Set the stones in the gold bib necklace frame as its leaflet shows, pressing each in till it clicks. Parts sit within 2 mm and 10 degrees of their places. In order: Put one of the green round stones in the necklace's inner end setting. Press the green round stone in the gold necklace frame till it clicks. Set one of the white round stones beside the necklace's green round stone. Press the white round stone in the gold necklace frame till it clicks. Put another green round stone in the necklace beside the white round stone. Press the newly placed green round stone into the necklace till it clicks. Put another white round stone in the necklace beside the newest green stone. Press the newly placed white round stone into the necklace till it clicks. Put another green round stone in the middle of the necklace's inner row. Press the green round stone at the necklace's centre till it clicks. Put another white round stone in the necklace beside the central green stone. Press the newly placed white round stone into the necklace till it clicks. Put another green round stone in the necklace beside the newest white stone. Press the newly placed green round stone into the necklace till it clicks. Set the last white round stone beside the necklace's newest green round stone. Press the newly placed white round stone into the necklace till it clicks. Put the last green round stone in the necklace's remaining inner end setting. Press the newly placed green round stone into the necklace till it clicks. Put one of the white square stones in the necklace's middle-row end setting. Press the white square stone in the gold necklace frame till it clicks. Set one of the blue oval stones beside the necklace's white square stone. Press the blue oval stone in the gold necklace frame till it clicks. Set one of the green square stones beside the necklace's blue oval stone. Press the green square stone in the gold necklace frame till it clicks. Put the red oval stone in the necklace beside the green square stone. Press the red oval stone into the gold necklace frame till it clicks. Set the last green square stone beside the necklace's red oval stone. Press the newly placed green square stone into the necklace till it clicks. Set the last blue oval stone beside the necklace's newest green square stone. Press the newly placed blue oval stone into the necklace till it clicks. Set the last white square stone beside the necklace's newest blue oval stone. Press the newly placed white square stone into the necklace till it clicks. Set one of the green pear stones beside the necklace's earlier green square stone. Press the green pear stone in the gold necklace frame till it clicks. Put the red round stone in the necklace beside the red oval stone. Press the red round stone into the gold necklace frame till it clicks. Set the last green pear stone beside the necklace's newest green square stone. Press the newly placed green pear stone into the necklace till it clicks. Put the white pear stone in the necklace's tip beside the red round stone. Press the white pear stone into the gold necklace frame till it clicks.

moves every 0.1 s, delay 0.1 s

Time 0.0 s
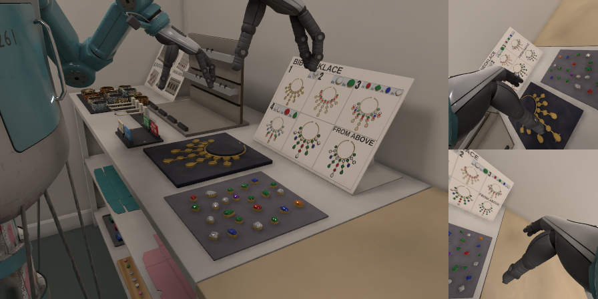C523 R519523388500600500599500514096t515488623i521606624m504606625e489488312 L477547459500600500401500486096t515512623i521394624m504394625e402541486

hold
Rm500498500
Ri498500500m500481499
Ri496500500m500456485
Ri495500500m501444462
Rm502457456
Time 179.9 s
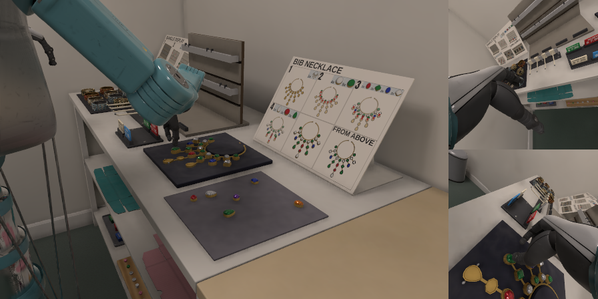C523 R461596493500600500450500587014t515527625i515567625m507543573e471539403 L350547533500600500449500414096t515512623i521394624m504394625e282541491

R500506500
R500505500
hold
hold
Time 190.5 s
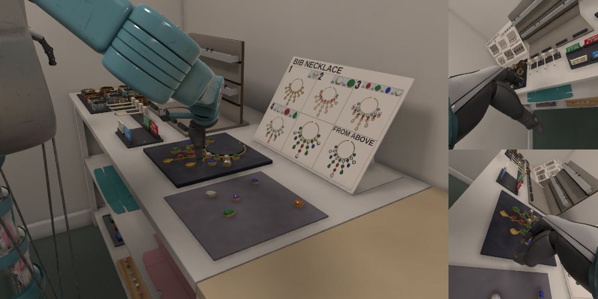C523 R485591446500600500488500599013t515527624i516567626m506543574e477517359 L350547533500600500449500414096t515512623i521394624m504394625e282541491

R522502452499483500500e502475487
R521503453500482500500e492492484
R520505452500482501500e488505486
R519508453500482501500e489508490
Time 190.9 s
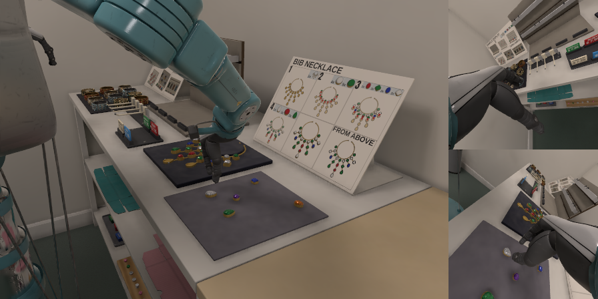C523 R494592426500600500463500593013t515527624i516567626m506543574e479505352 L350547533500600500449500414096t515512623i521394624m504394625e282541491

R517509456500482500500
R513509466499484500500
R509507478499487501500
R504505488
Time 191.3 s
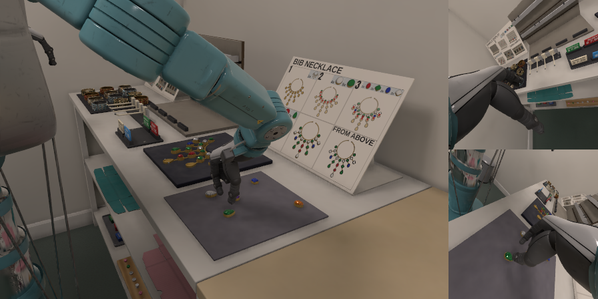C523 R501595409500600501442500582013t515527624i516567626m506543574e475509350 L350547533500600500449500414096t515512623i521394624m504394625e282541491

R501503495499498500500
hold
hold
hold
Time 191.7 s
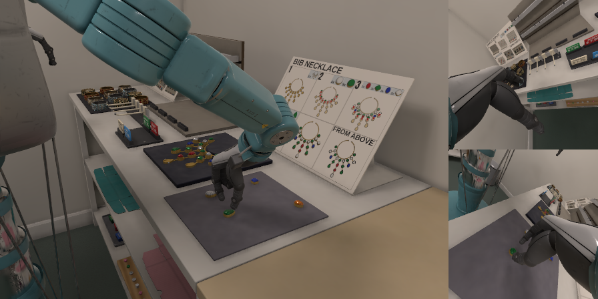C523 R502596407500600500439500579013t515527624i516567626m506543574e476510351 L350547533500600500449500414096t515512623i521394624m504394625e282541491

R500509500
R500518500500501500500
R500518501
R499512501
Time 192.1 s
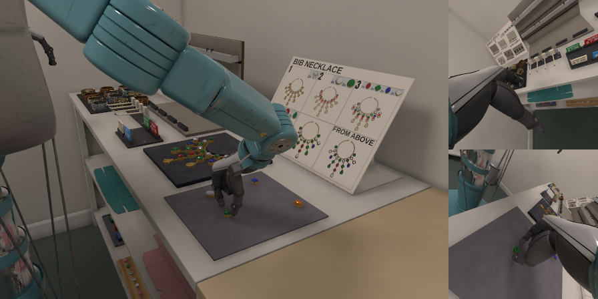C523 R502601407500600500440500580013t515527624i516567626m506543574e475513352 L350547533500600500449500414096t515512623i521394624m504394625e282541491

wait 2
R500501499i499500500
hold
Rt500503500i499497500
Rt500505500i500495500
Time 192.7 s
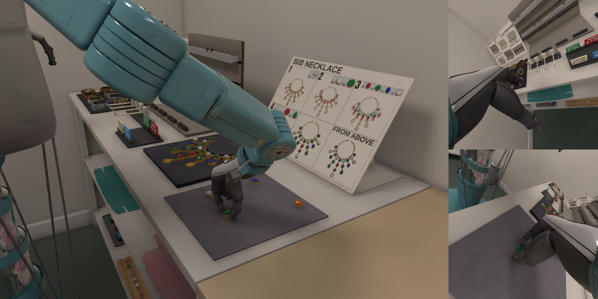C523 R501603407500600500440500580013t515527624i515567625m506543574e474515353 L350547533500600500449500414096t515512623i521394624m504394625e282541491

R501501500t500505500i500494500
Rt500505500i501494500
Rt500504500i501494500
Rt500504500i501493500
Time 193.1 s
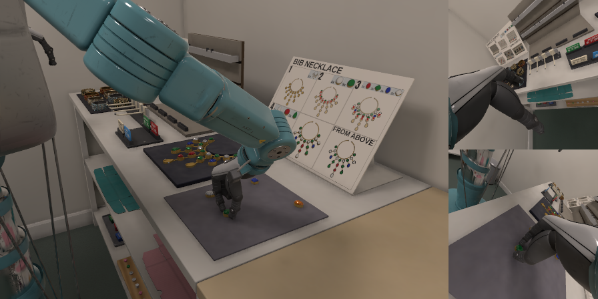C523 R501603407500600500440500580007t515532624i515563626m506543574e474515353 L350547533500600500449500414096t515512623i521394624m504394625e282541491

Rt500502499i501495498
Rt500505498i501493497m500500497
hold
Rt501508498i501493498m500500497
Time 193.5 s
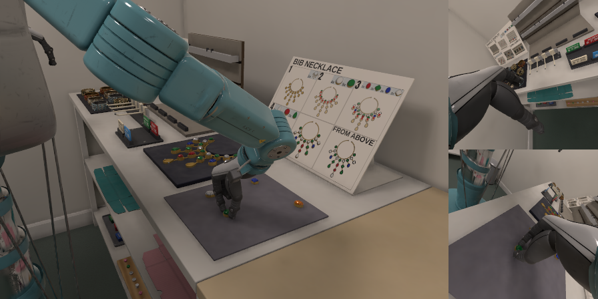C523 R501603407500600500440500580005t515532624i516561626m506543574e474515353 L350547533500600500449500414096t515512623i521394624m504394625e282541491

Rt501507499i501493499m500500497
Rm500500497
hold
R500500500m500500497
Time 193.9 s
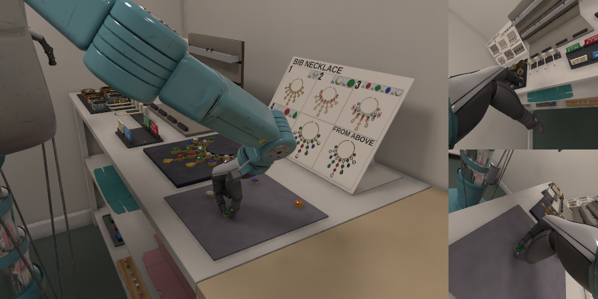C523 R502603407500600500440500580004t515532625i516560626m506544569e474515353 L350547533500600500449500414096t515512623i521394624m504394625e282541491

R500494500500499500500
R499488503500498500500
R493482514500498500500
R487480528500498500500
